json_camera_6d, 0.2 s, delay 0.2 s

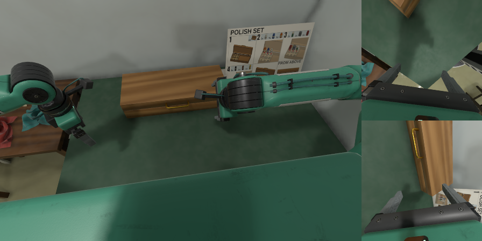R 130 -70 562, -8 -5 100, -11 -99 -6, 108. L -322 30 516, 0 53 85, 62 66 -42, 110. Base. Head -8 58. Camera 1415, 0 -53 -85
{"right": {"position": [0.130, -0.070, 0.562], "rotation": [-0.991, 0.115, -0.072, -0.111, -0.992, -0.062], "gripper": 0.108}, "left": {"position": [-0.322, 0.030, 0.516], "rotation": [0.782, -0.526, 0.335, 0.624, 0.662, -0.416], "gripper": 0.110}, "base": [0.000, 0.000, 0.000], "head": [-0.139, 1.011]}

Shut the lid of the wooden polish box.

{"done": true}
